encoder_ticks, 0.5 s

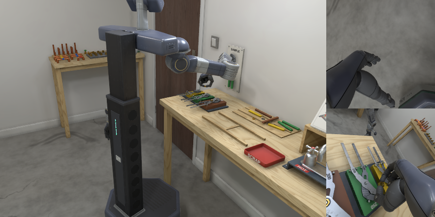R joints 25 77 -86 61 114 -79 -81, 514 -63 949, -1 0 -100, -37 93 0, 3, tips 18 34 106, 18 59 107, 6 45 63, -10 43 56, -22 42 51. L joints 90 11 -5 32 2 -35 -7, 107 468 496, -9 -47 -88, -15 -87 48, 96, tips 15 12 123, 21 -106 124, 4 -106 125, -13 -107 122, -28 -104 102. Torso joints 615. Base. Camera -947 -1185 1612, 63 66 -41, 72 -69 0
2337,2928,1065,2740,3344,1145,1131,3,18,34,106,18,59,107,6,45,63,-10,43,56,-22,42,51,3075,2178,1987,2411,2074,1652,1972,96,15,12,123,21,-106,124,4,-106,125,-13,-107,122,-28,-104,102,615,0,0,2048

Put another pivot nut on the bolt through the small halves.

2111,2907,1070,2534,3353,1124,1006,0,18,36,104,19,55,106,6,44,63,-10,43,56,-22,42,51,3076,2177,1988,2411,2075,1652,1971,96,15,12,123,21,-106,124,4,-106,125,-13,-107,122,-28,-104,102,615,0,0,2048
